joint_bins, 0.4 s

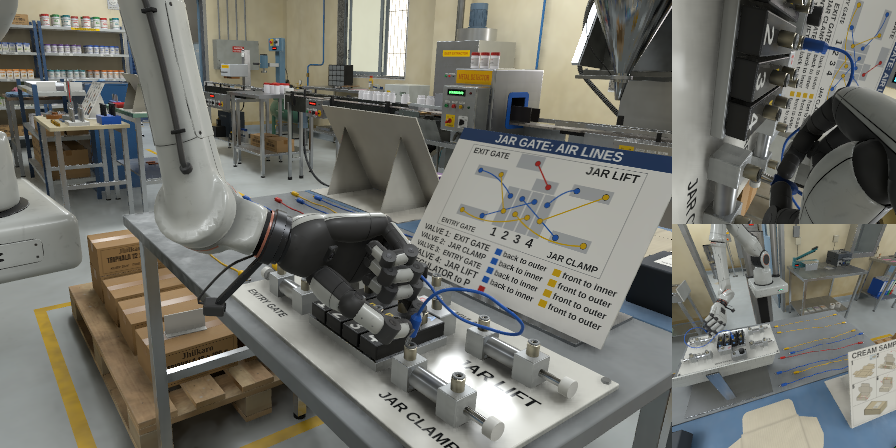R joints 57 39 130 -8 -68 -50, 451 -484 87, 25 -85 -46, 96 29 -1, 0, tips 26 51 155, 27 77 156, 9 64 89, -14 61 79, -32 59 72. Torso joints 582. Base. Camera -2 -849 390, 63 72 -29, 76 -65 2

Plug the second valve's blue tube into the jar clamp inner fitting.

128 129 125 126 130 128 0 127 120 133 127 136 133 128 129 126 128 129 127 128 129 127 128 128 128 128
